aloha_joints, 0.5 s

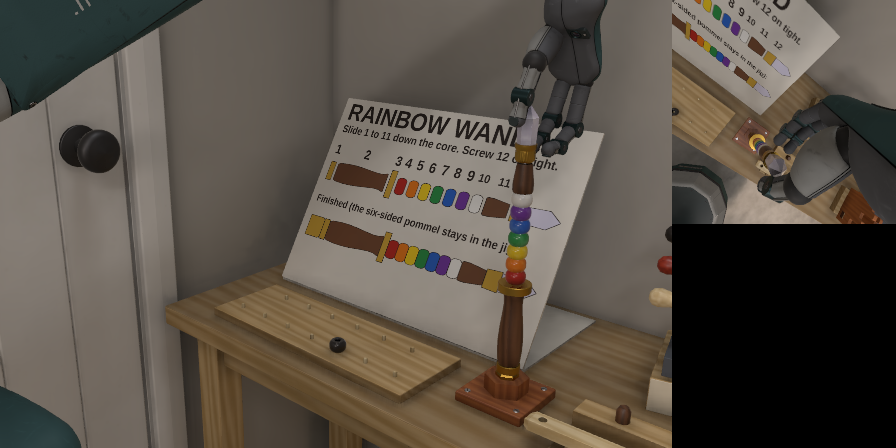R joints 27 52 40 88 1, 612 -269 300, -53 29 -80, 70 -39 -60, 40, tips 15 19 124, 24 74 125, 6 75 125. Torso joints 632. Camera -128 -325 434, 90 32 -31, 33 -94 0
[0.480, 0.913, 0.700, 1.530, 0.025, 0.42, 0.015, 0.019, 0.124, 0.024, 0.074, 0.125, 0.006, 0.075, 0.125, 0.632]

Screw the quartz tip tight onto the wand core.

[0.411, 0.873, 0.775, 1.493, -1.053, 0.42, 0.015, 0.019, 0.124, 0.024, 0.074, 0.125, 0.006, 0.075, 0.125, 0.632]
